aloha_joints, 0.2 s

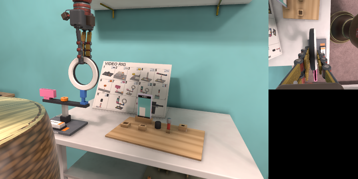R joints -1 -4 30 104 0 50 93, 495 13 1098, -1 0 -100, -100 4 1, 17. Torso joints 279. Camera -148 -388 1142, 94 27 -22, 28 -96 3
[-0.024, -0.064, 0.529, 1.815, 0.006, 0.866, 1.630, 0.13, 0.279]

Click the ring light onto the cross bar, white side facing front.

[-0.025, -0.056, 0.538, 1.816, 0.005, 0.849, 1.633, 0.06, 0.279]
